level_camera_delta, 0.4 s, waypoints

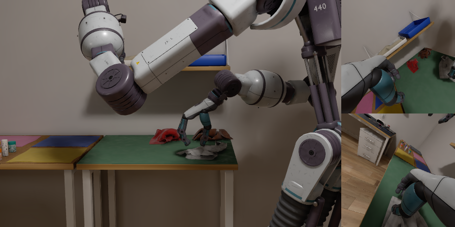R 87 372 1849, -2 100 1, -98 -3 22, 38, tips 21 29 153, 30 87 155, 6 87 154. L -209 89 1880, 1 100 9, -21 9 -97, 44, tips 21 -26 153, 30 -91 155, 6 -90 154. Base. Camera 1202, 0 14 99, 100 1 0

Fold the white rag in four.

R500512490500498499500t500500500i500500500m500500500 L489557455504507498499t500500500i500500500m500501500 B500500500
